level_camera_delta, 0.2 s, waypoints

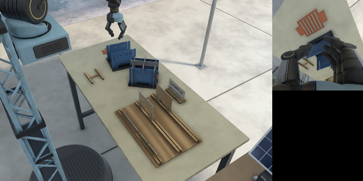R -143 912 1606, 2 100 0, 98 -2 -19, 35, tips 0 -30 176, 30 28 178, 0 28 178, -30 28 178. Camera 1940, 0 67 74, 100 0 0

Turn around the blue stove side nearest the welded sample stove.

R515495461499536498499t500501500i500499500m500500500r500500500
